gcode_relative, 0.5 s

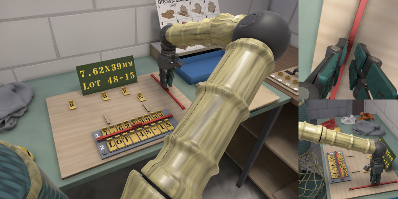R 874 -206 60, 0 -1 -100, -62 78 -1, 15. Base. Camera -9 -295 632, 78 15 -61, 21 -98 2

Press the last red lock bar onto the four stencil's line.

G91 G1 X-2.3 Y-1.7 Z-19.5
